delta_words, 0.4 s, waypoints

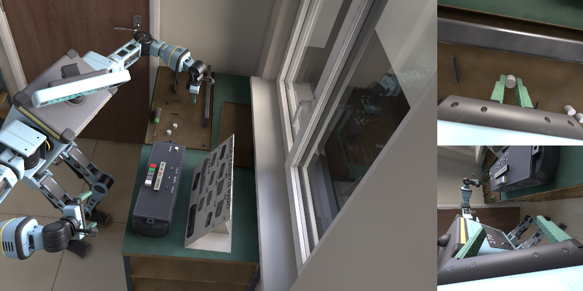R -301 1229 731, 26 52 81, 17 80 -57, 108. L 45 1420 1571, -1 100 0, -10 0 -99, 21. Base. Camera 1461, 10 75 66, 99 -13 0

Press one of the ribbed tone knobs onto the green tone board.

R right 0 L left 6 up 41 near 50 cw 8 close 8 B500500500
